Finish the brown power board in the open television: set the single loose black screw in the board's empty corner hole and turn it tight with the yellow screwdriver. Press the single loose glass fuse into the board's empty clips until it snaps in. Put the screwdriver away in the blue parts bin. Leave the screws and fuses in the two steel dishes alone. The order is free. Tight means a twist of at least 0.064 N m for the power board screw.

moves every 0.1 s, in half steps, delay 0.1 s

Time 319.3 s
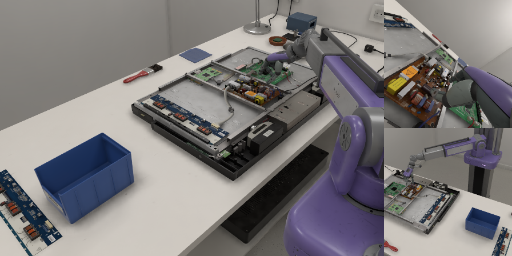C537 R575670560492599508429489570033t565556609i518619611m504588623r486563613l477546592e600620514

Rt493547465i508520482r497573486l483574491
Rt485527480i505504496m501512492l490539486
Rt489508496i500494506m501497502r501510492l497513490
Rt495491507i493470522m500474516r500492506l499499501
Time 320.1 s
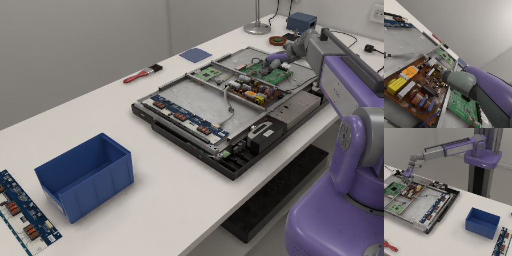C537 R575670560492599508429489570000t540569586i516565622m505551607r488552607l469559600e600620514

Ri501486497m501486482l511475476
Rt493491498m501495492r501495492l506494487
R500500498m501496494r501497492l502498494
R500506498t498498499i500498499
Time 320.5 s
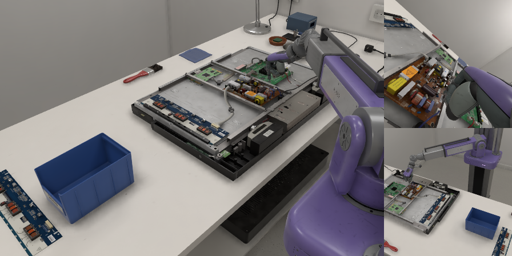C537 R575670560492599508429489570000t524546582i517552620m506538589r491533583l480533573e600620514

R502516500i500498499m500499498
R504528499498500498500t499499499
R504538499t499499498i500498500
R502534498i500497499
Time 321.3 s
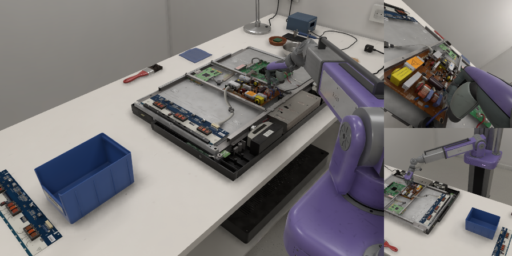C537 R576680560493599507429490570000t521545580i518550619m506537586r491531578l480532571e600628515

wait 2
R500500500
R500504502
R500508500
R500508500
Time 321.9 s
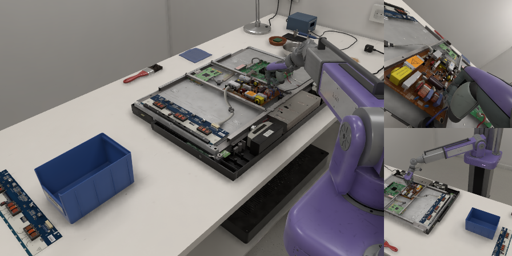C537 R576681560493599507429490570000t521545580i518550619m506537586r491531578l480532571e600629515

R500508498
R500508498
R500512498
R500514500
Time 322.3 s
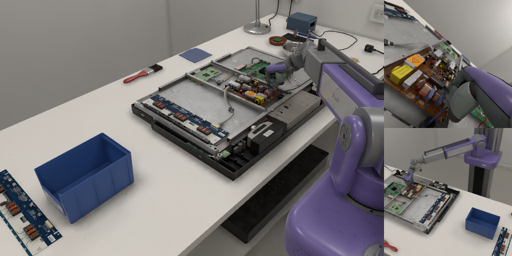C537 R576681560493599507430490570000t521545580i518549619m506537586r491531578l480532571e600630515

R500518500
R500522498
R500500500500500500500
Ri499502501
hold
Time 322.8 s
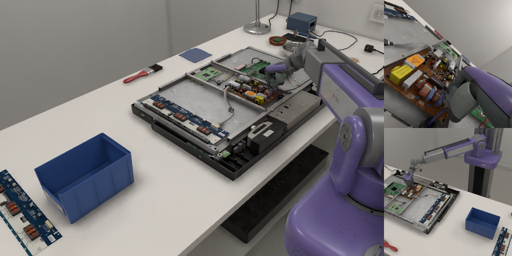C537 R575681560492599507430489570000t521545580i518549619m506537586r491531578l480532571e600630515

Ri499502501
hold
Ri499503501
R502504498
R502506498
R500512498
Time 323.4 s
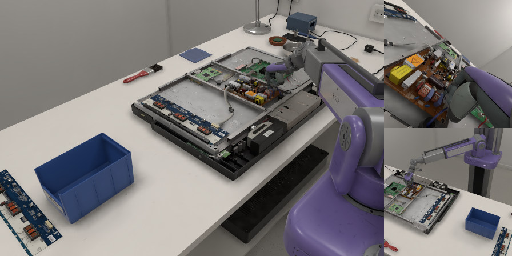C537 R576681560492599507430489570000t521545580i518549619m506537586r491531578l480532571e600630515

R500516498
R500520498
R500524500i499503501
R500528500
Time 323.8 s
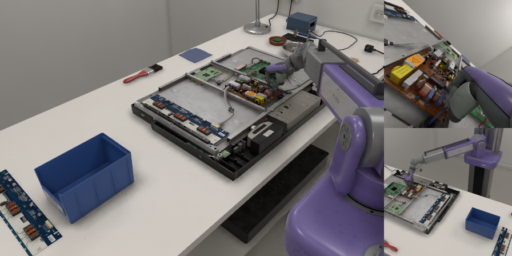C537 R576681560492599508430489570000t521545580i518549619m506537586r491531578l480532571e600630515

R500532500i499504501
R500502500
hold
Ri499504501
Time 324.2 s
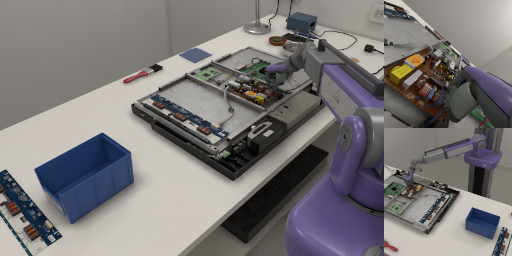C537 R576681560492599507430489570000t521545580i518550619m506537586r491531578l480532571e600630515

hold
hold
R500504500
R500500498
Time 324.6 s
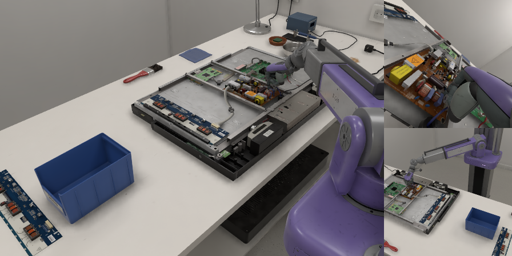C537 R576681560492599507430489570000t521545580i518550619m506537586r491531578l480532571e600630515

R502492498
R500480500498500498500
R498468502495500497500i500501500
R493466506491500494500i500497499
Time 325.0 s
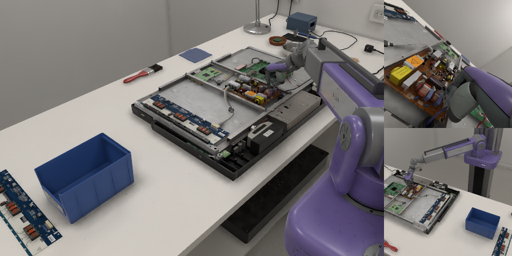C537 R576678560493600506429491570000t521545580i517553620m506537586r491531578l480532571e600626516

R491474508485500489500
R492480510483500487500
R493484508485500489500i500499500
R495488505490500492500
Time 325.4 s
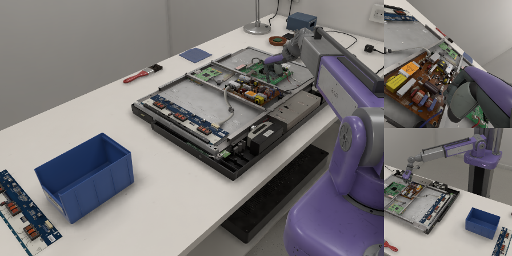C537 R574674562500600496429503571000t521545580i518550619m506537586r491531578l480532571e595619523

hold
hold
hold
hold
hold
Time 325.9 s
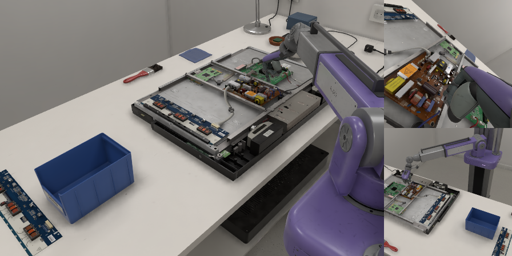C537 R574673562503600493429507570000t521545580i518550619m506537586r491531578l480532571e594618524

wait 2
Rt500500502i500502501
Rt498498514i498515503
Rt496479535i497535503
Rt494458539i498546499l501500500
Rt495448528i500539496
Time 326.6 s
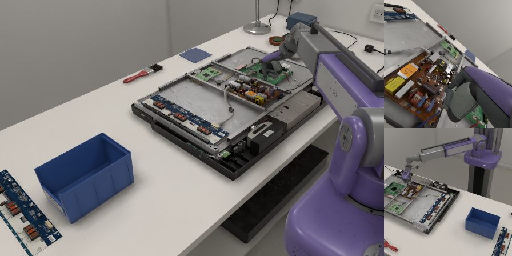C537 R574673562503600493429507570014t518530612i515581623m506537587r491531578l481532571e594618524

Rt498464510l502501500
Rt499480500
Rt500493499
hold
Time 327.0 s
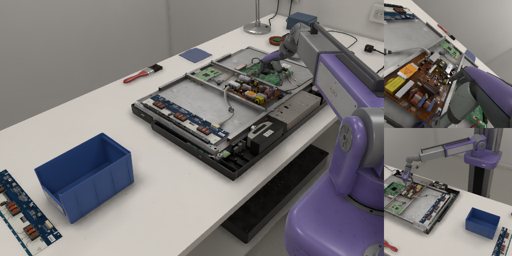C537 R574673562503600493429507570064t515491622i516603619m506537587r491531578l482533570e594618524

Rt500504500i500497501
Rt500509500i500493502
Rt500512500i500491503
Rt499510498i499490502
Rt499511491i499492499
